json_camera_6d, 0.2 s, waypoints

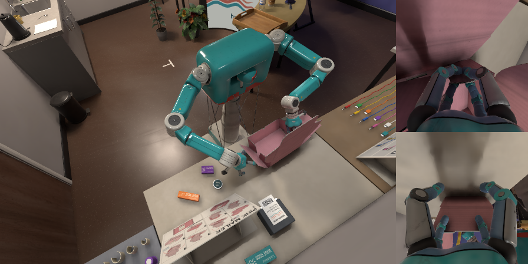R 244 166 999, 53 25 81, 12 -97 22, 85, tips 0 -49 123, 49 0 123, 0 49 124, -49 0 123. L 575 19 1109, 35 84 41, 86 -13 -49, 1, tips 0 8 122, 8 0 122, 0 -7 123, -7 0 123. Base. Camera 1035, -11 -56 -82
{"right": {"position": [0.244, 0.166, 0.999], "rotation": [-0.841, 0.019, 0.541, 0.117, -0.969, 0.216], "gripper": 0.085, "thumb": [0.000, -0.049, 0.123], "index": [0.049, 0.000, 0.123], "middle": [0.000, 0.049, 0.124], "ring": [-0.049, 0.000, 0.123]}, "left": {"position": [0.575, 0.019, 1.109], "rotation": [0.358, -0.525, 0.772, 0.864, -0.127, -0.487], "gripper": 0.001, "thumb": [0.000, 0.008, 0.122], "index": [0.008, 0.000, 0.122], "middle": [0.000, -0.007, 0.123], "ring": [-0.007, 0.000, 0.123]}, "base": [0.000, 0.000, 0.000]}

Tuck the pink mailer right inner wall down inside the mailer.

{"right": {"position": [0.306, 0.114, 0.993], "rotation": [-0.842, 0.005, 0.540, 0.138, -0.965, 0.224], "gripper": 0.084, "thumb": [0.000, -0.050, 0.123], "index": [0.049, 0.000, 0.123], "middle": [0.000, 0.050, 0.123], "ring": [-0.050, 0.000, 0.124]}, "left": {"position": [0.576, 0.021, 1.112], "rotation": [0.354, -0.536, 0.767, 0.869, -0.115, -0.481], "gripper": 0.000, "thumb": [-0.001, -0.002, 0.118], "index": [-0.008, 0.001, 0.112], "middle": [-0.002, 0.010, 0.112], "ring": [0.008, 0.001, 0.115]}, "base": [0.000, 0.000, 0.000]}
